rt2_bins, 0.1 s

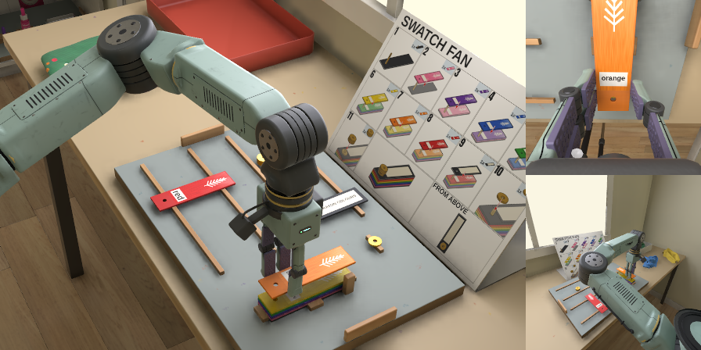R 533 -401 90, 0 0 -100, -26 -97 0, 39. Base. Camera -49 -916 903, 56 54 -63, 70 -71 1

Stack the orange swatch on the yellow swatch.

0 128 128 127 128 128 128 191 128 128 128
